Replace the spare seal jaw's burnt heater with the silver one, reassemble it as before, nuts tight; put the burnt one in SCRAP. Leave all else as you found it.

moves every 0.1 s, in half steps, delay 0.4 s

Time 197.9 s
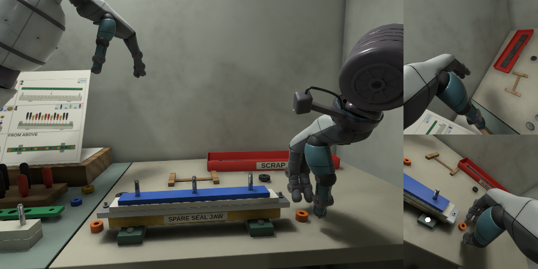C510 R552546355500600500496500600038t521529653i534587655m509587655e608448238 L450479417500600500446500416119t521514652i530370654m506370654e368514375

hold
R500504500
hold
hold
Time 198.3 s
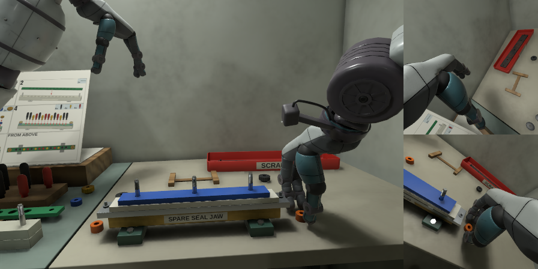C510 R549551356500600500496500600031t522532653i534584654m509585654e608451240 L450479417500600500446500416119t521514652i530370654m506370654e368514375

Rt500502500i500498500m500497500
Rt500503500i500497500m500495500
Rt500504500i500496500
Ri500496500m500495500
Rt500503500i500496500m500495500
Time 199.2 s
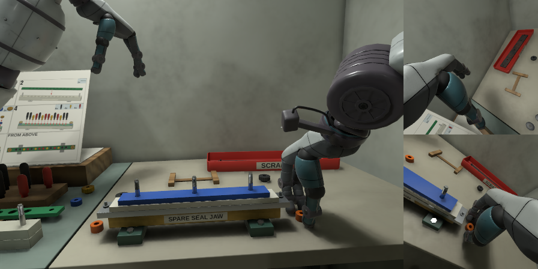C510 R549552356500600500496500600024t521534653i533580654m509578654e608452240 L450479417500600500446500416119t521514652i530370654m506370654e368514375

Rt500502500i500496500m501500500
Rt500500499i500496500m500501500
Ri500495500
Rt500503500i500500499m500498500
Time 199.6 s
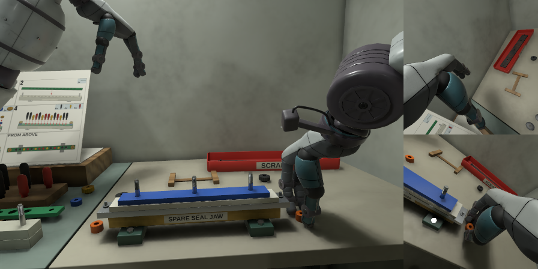C510 R549552356500600500496500600017t521537653i534576654m509572655e608452241 L450479417500600500446500416119t521514652i530370654m506370654e368514375

Rt500508499i500499499m500496499
R500504498t501512498i499498499m500495498
Rt501514497i499495499m499495498
R500494500t501512497m499495497e500490502 Le500500502
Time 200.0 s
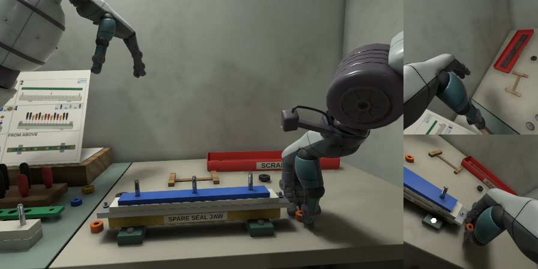C510 R549552356500600500496500600016t521536653i534571655m509573655e608452241 L450479417500600500446500416119t521514652i530370654m506370654e368514375

R500476500t501512497i499493498m500494497e498480498
R500450500e498468490
R500426500e496456487
R500416500e497450481
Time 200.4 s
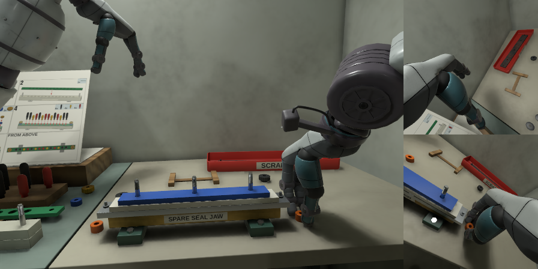C510 R549552355500600500496500600012t521540653i534573655m509571655e608452241 L450479417500600500446500416119t521514652i530370654m506370654e368514375

R500412502t501508498i499495498m499496499e494454485
R492422499e494456487
R478434499
R458452496
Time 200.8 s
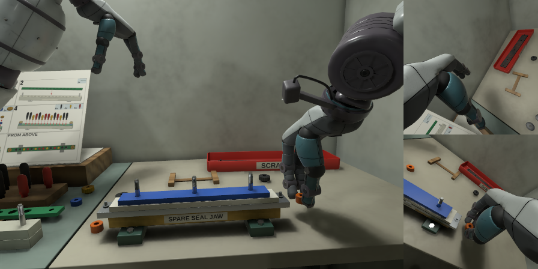C510 R549540356500600500496500600011t521540653i534572655m509570654e607446239 L450479417500600500446500416119t521514652i530370654m506370654e368514375

R436468494
R426484493e488482537
R426496493t501509497i498494498
R442504495t501511497m500495498
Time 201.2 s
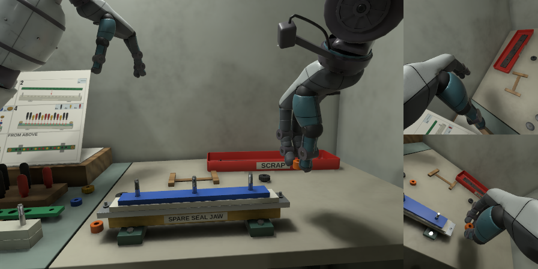C510 R547526355500600500496500600012t521539653i534572654m508570655e606437236 L450479417500600500446500416119t521514652i530370654m506370654e368514375

R464512497t501512497i499493498
R484512498i499493498
R494508497
hold
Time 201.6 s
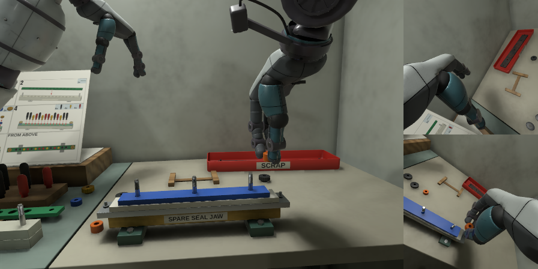C510 R531522354500600500496500600012t521539653i534572654m508570655e604433242 L450479417500600500446500416119t521514652i530370654m506370654e368514375

R500500500
hold
R494502501
R482508501
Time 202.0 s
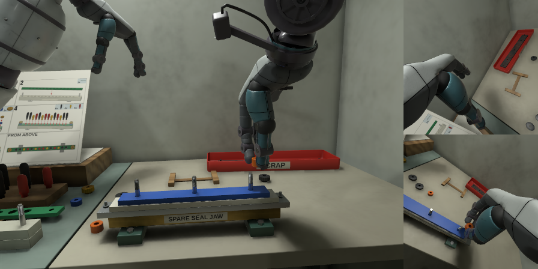C510 R527524353500600500496500600011t522540653i534572655m509570655e604435246 L450479417500600500446500416119t521513652i530370654m506370654e368514375

R478514501
R486518500
R498518500
R502516500e499506506
R500510500e499502504
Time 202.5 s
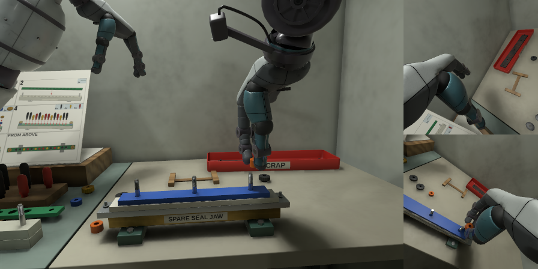C510 R526524353500600500496500600011t521540653i534572655m509570655e603435247 L450479417500600500446500416119t521514652i530370654m506370654e368514375

R500504500e500496500
hold
hold
hold
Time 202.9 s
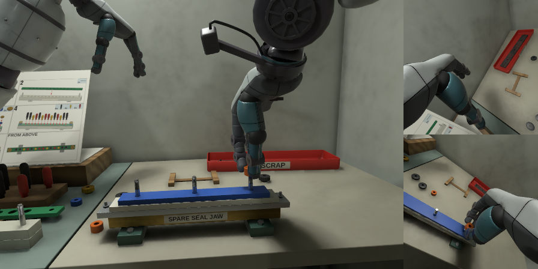C510 R524528353500600500496500600011t522540653i534572655m509570655e603437249 L450479417500600500446500416119t521514652i530370654m506370654e368514375

R500514500
R500528500
R498532500
R500526500
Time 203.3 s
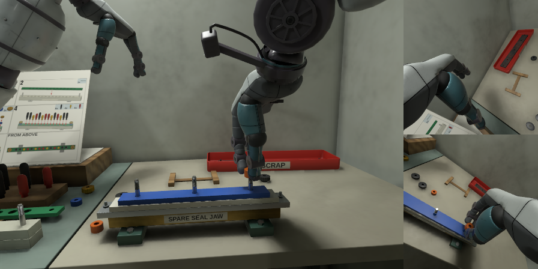C510 R524529353500600500496500600011t522540653i534572655m509570655e603437249 L450479417500600500446500416119t521514652i530370654m506370654e368514375

hold
R500504500
hold
hold
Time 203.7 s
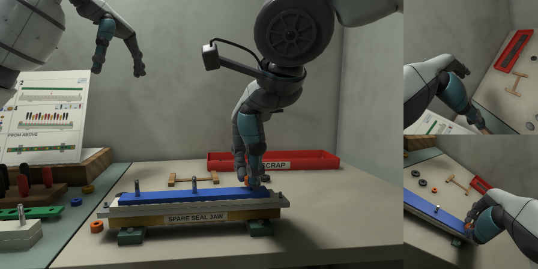C510 R524532353500600500496500600011t521540653i534572655m509570655e603440251 L450479417500600500446500416119t521514652i530370654m506370654e368514375

Rt501509498i499495498m500496498
Rt500503499i500498499m500499499
Rt500499500i500501500m500501500
hold
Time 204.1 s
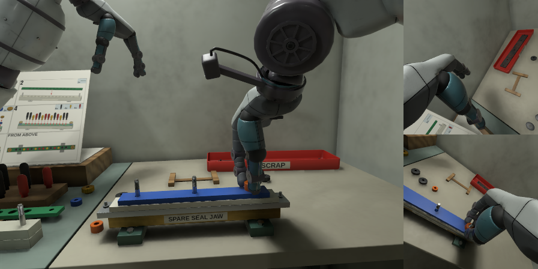C510 R524535353500600500496500600011t521540653i534572654m509570655e604442251 L450479417500600500446500416119t521514652i530370654m506370654e368514375

Ri500501500m500501500
Rt500499500i500502500m500501500
Rt500497500i500504500m500503500
Rt500493500i500509500m500510500
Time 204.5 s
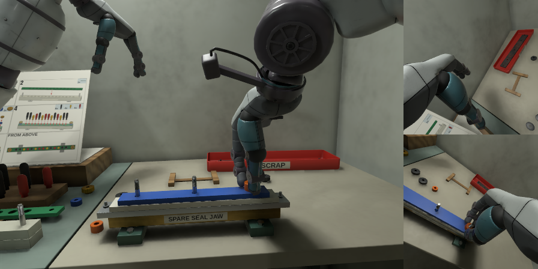C510 R524535353500600500496500600013t521539653i534572654m509571654e604442251 L450479417500600500446500416119t521514652i530370654m506370654e368514375

Rt500492500i500513500m500513500
Rt500495500i499508500m500510500
Rt500499500i500502500
Rt500501500i500499500
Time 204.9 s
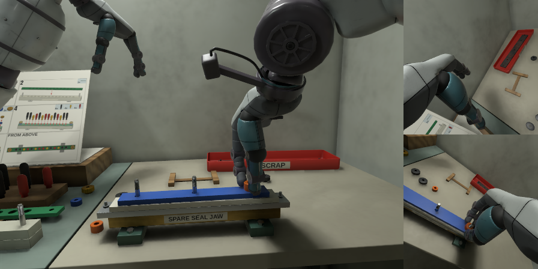C510 R524535353500600500496500600017t521537653i534575654m509573655e604442251 L450479417500600500446500416119t521514652i530370654m506370654e368514375

hold
hold
R500496500
R500480500
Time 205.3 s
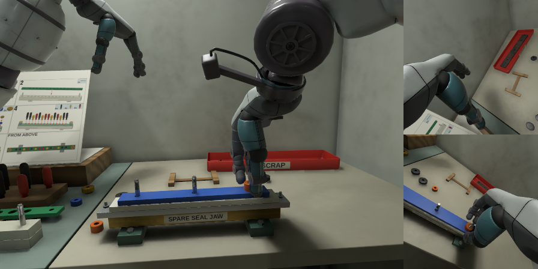C510 R524535353500600500496500600035t521530653i534585654m509585655e604442251 L450479417500600500446500416119t521514652i530370654m506370654e368514375

R500460500e495468493
R498450502
R491454505
R475472517
R459488528
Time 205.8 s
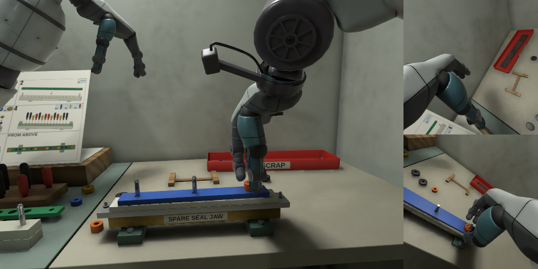C510 R524532353500600500496500600034t521531653i534585654m509585655e604441250 L450479417500600500446500416119t521513652i530370654m506370654e368514375

R439496543e470490576
R421500553e459488595
R410500557e450494606
R408502557e446502603
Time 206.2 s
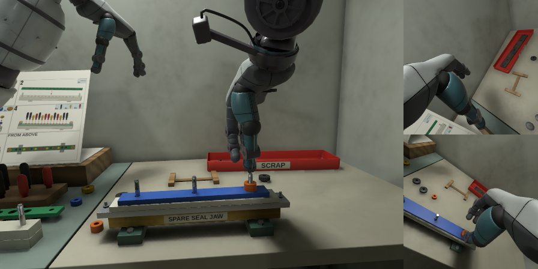C510 R520524355500600500496500600034t521531653i534585654m509585655e602435251 L450479416500600500446500416119t521514652i530370654m506370654e368514375

R413508556e443502597
R417516552
R430532546
R446550534e460540565
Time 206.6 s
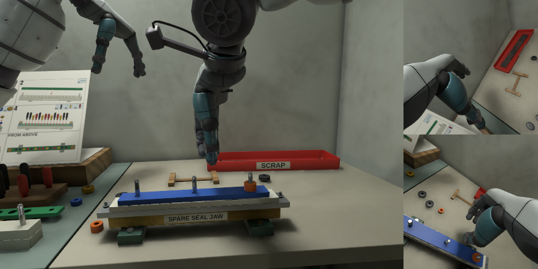C510 R506524365500600499496501600034t521531653i534585654m509585655e594433270 L450479417500600500446500416119t521514652i530370654m506370654e368514375

R464570521502500500500e472550548
R478578511e482554536
R491574503m500499500e493554521 Le504504501
R500552502e501538508
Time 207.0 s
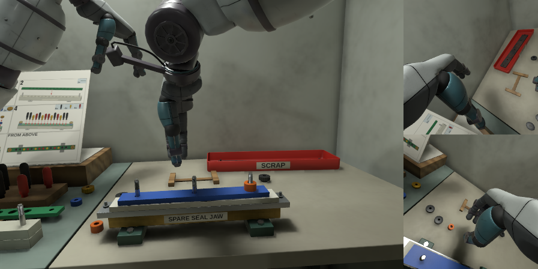C510 R489527375500600499496501600034t521531653i534585654m509585655e582436289 L450479417500600500446500416119t521514652i530370654m506370654e368514376

R502528500 Le498500498
hold
hold
hold
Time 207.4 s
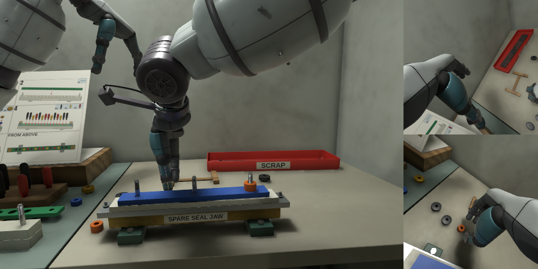C510 R483543379500600499496501600034t521531653i534585654m509585655e577446297 L450479417500600500446500416119t521514652i530370654m506370654e368514375

hold
hold
hold
R502498500
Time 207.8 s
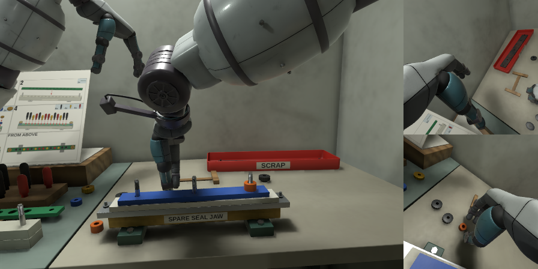C510 R483546379500600500496500600033t521531653i534585654m509584654e577448298 L450479417500600500446500416119t521514652i530370654m506370654e368514375

hold
hold
hold
R490506500
R482510501
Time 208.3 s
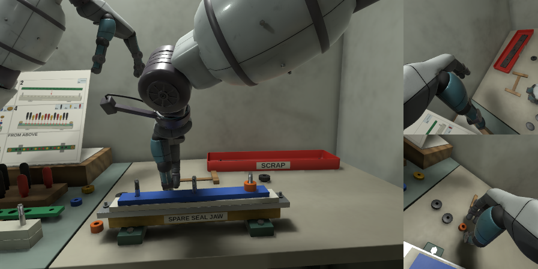C510 R484546379500600500496500600033t521531653i534585654m509584654e577448297 L450479417500600500446500416119t521514652i530370654m506370654e368514375

R482518501
R490522502
R496526499
R498522498
R500512500
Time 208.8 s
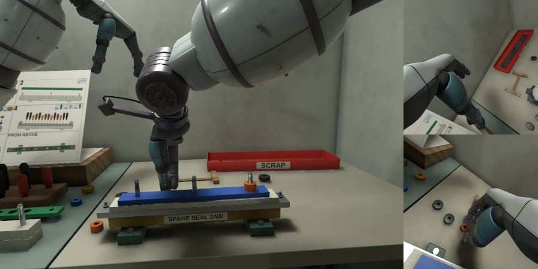C510 R482547379500600500496500600033t521531653i534585654m509584654e576449299 L450479417500600500446500416119t521514652i530370654m506370654e368514375

hold
Rt500501500
hold
Rt500503500i500499500m500498500
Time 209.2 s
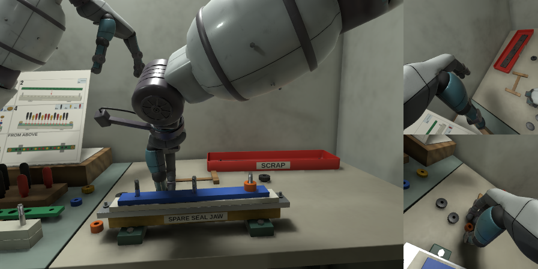C510 R481552379500600500496500600033t521531653i534585654m509584654e575453300 L450479417500600500446500416119t521514652i530370654m506370654e368514375

Rt500506500i500496500m500495500
hold
Rt500506500i500496500m500495500
Rt500506500i500496500m500495500
Rt501506499i500496500m500495500
Rt501507499i500496500m500495500
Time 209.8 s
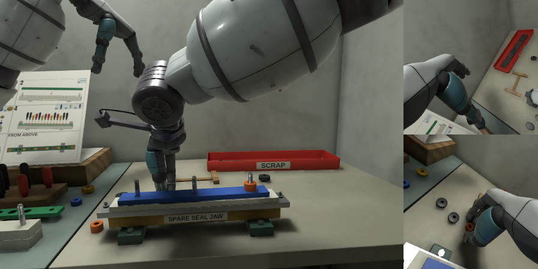C510 R481552379500600499496501600031t521532654i534583654m509582655e575453300 L450479417500600500446500416119t521514652i530370654m506370654e368514375

Rt500506499i500496500m500495500
Rt500505500i500496500m500495500
Rt500499500i500495500m500500499
Rt500503499i499500500m500498499
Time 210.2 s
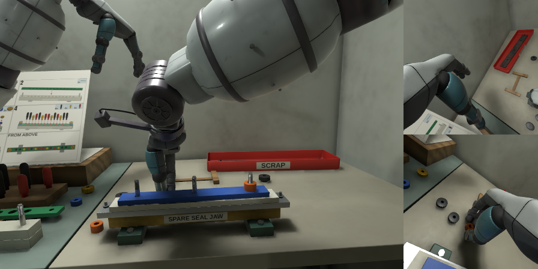C510 R481552379500600499496501600021t521536654i534579654m509577655e575453300 L450479417500600500446500416119t521514652i530370654m506370654e368514375

Rt501508498i499499499m500496498
Rt501513497i499497499m500494498
Rt501514496i499495498
R500500500i499494498m500494497
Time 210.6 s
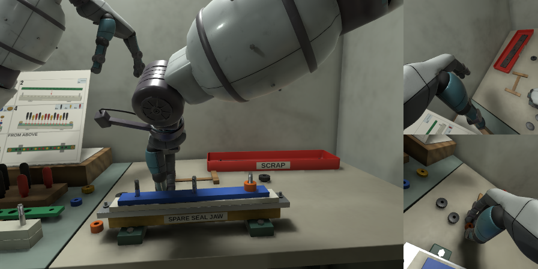C510 R481552379500600500496500600014t521539654i534574655m509573655e575453300 L450479417500600500446500416119t521514652i530370654m506370654e368514375

R500484500
R500464500
R500438500m499494498e503452490
R500424500e499442492
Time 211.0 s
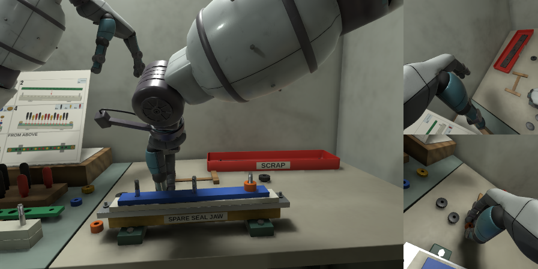C510 R481552379500600500496500600012t521541653i534575655m509572655e575453300 L450479417500600500446500416119t521514652i530370654m506370654e368514375

R502416498e502438484 Le500498500
R507416493e508442477
R517430478e515450468
R527440468e523454457
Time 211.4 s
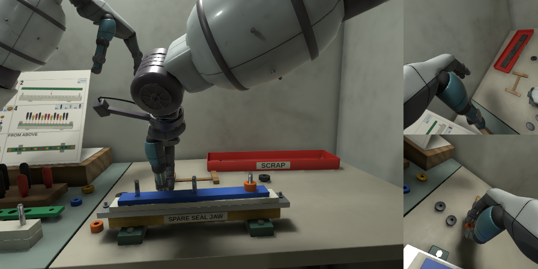C510 R481545379500600500496500600012t521541653i534575654m509572654e576448299 L450479417500600500446500416119t521514652i530370654m506370654e368514375

R542460452e537470443
R550476437e547480430
R559486428e552492421
R560498424e553500417
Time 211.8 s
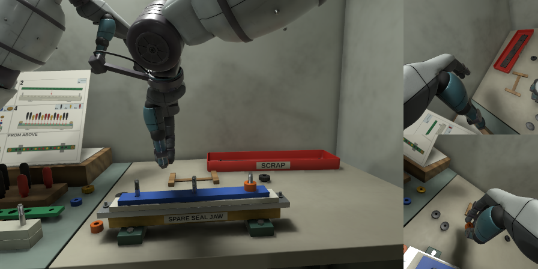C510 R482528377500600500496500600011t521542653i534575654m508572654e578436294 L450479417500600500446500416119t521514652i530370654m506370654e368514375

R555500433e546502422
R543502446e534502436
R528508464e520502459
R515514480
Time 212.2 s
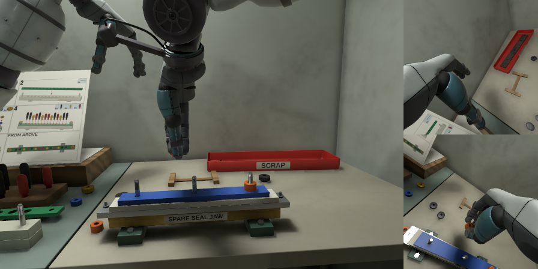C510 R490522367500600500496500600011t521542653i534575654m508572654e587432280 L450479417500600500446500416119t521513652i530370654m506370654e368514375

R505512493
R502504500
hold
hold
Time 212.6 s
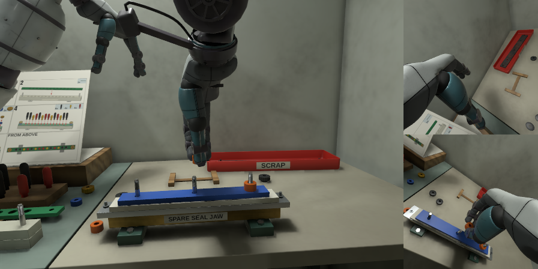C510 R502522353500600501496499600011t521542653i534575654m508571654e596433266 L450479417500600500446500416119t521514652i530370654m506370654e368514375

hold
hold
R488504498
R476510496
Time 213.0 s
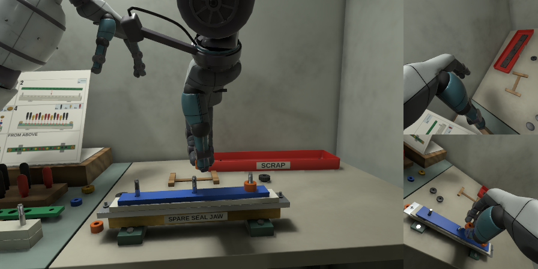C510 R502524352500600500496500600011t521542653i534575654m508571654e596433265 L450479417500600500446500416119t521514652i530370654m506370654e368514375

R480516497
R490518499
R498518498
R500514498
R500508500
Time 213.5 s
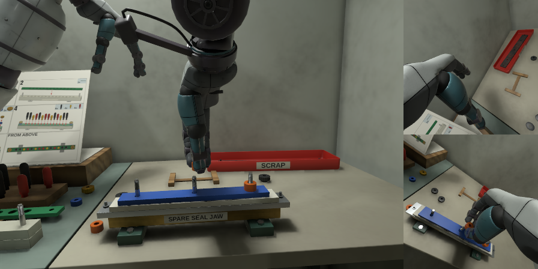C510 R501524352500600500496500600011t521542653i534575654m508571654e595434268 L450479417500600500446500416119t521514652i530370654m506370654e368514375

hold
hold
R500500500
hold
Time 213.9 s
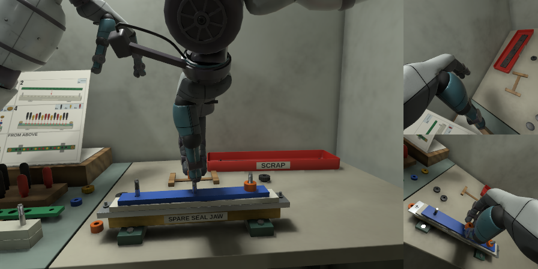C510 R499528352500600500496500600011t521542653i534575654m508571654e595437269 L450479417500600500446500416119t521514652i530370654m506370654e368514375

hold
hold
R500500498
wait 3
R498514500
R498528500e499514510
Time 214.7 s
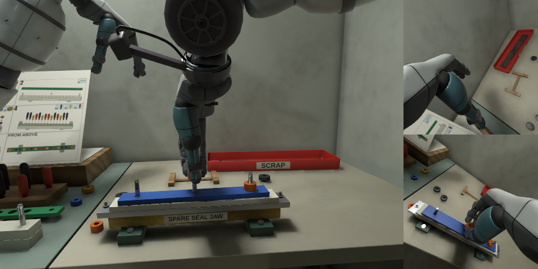C510 R499529352500600500496500600011t521542653i534575654m508571654e595437269 L450479417500600500446500416119t521514652i530370654m506370654e368514375

R500532500
R500526500
R500516500
R500506500
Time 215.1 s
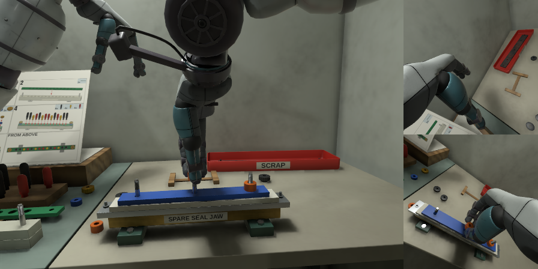C510 R499529351500600500496500600011t521542653i534575654m508571654e595438270 L450479417500600500446500416119t521514652i530370654m506370654e368514375

hold
hold
Rt501508498i499495498m500496498
Rt500503500i500498500m500499500
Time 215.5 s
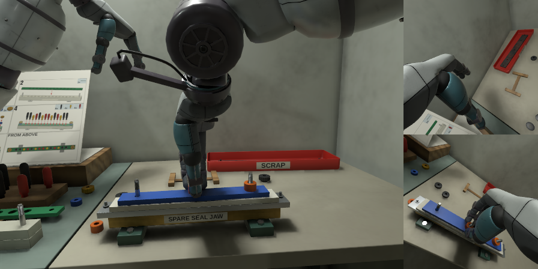C510 R499535352500600500496500600011t521542653i534575654m508571654e595441271 L450479417500600500446500416119t521514652i530370654m506370654e368514375

Rt500499500i500501500m500501500
hold
Ri500502500m500501500
Rt500499500m500501500
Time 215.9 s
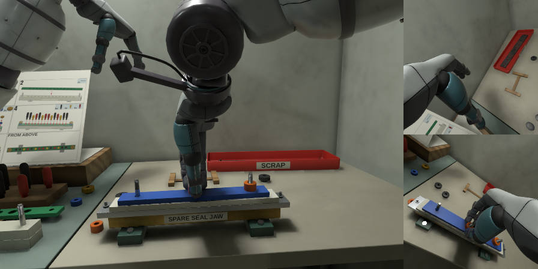C510 R499535351500600500496500600011t521541653i534575654m508571654e595442271 L450479417500600500446500416119t521514652i530370654m506370654e368514375

Rt500497500i500504500m500503500
Rt501493500i500509500m500510500
Rt501492500i500512500m500514499
Ri500507500m501514499
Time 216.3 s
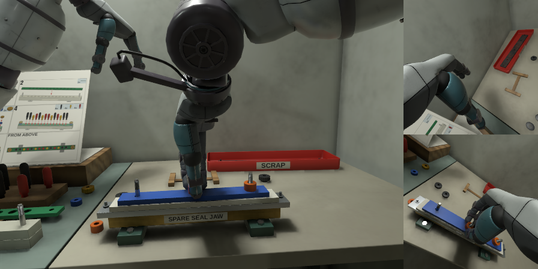C510 R499535351500600500496500600014t521540653i534576654m508573655e595442271 L450479417500600500446500416119t521514652i530370654m506370654e368514375

Ri500501500m501508500
Rm500500501
Rm500496501
R500498500
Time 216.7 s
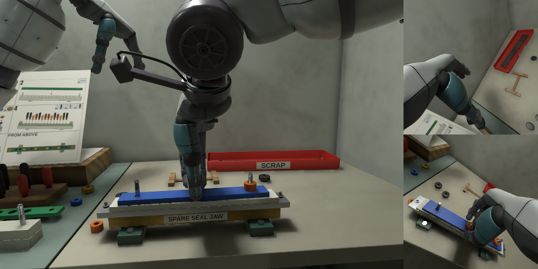C510 R499535351500600500496500600032t521533653i534586654m508584654e595442271 L450479417500600500446500416119t521514652i530370654m506370654e368514375

R500496500
R500478500
R500460500
R496452499e495458491
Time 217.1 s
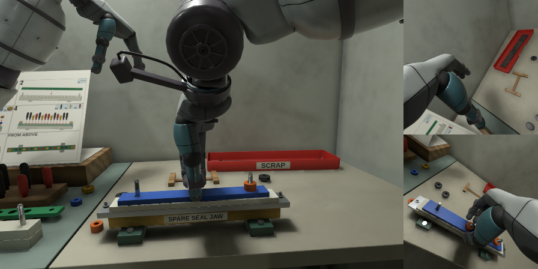C510 R499535351500600500496500600035t521531653i534585654m509587654e595442271 L450479417500600500446500416119t521514652i530370654m506370654e368514375

R490456499
R471470502
R453486503
R427498503e459494569
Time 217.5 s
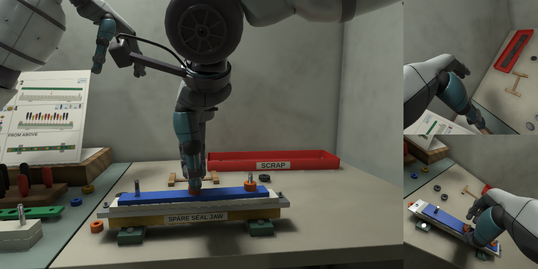C510 R499529352500600500496500600034t521531653i534585654m509585654e595439270 L450479417500600500446500416119t521514652i530370654m506370654e368514375

R406500504e444494587
R394498504e429494596
R394500504e425502594
R398500503e426502586
